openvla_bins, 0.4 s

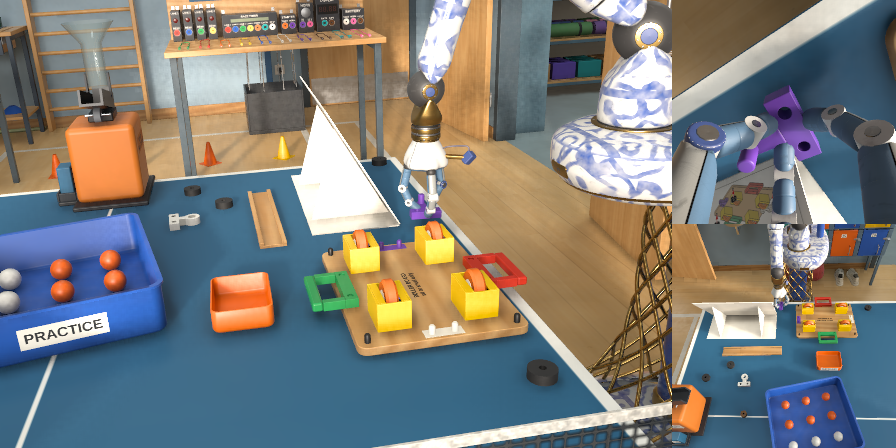R 190 -36 1463, 5 93 37, -77 27 -57, 21, tips 0 -14 146, 20 14 146, -15 9 145. Base. Camera 566, -5 -93 -37

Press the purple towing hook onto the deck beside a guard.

87 132 64 128 126 128 11 128 128 128 128 128 128 128 128 128 128 128 128
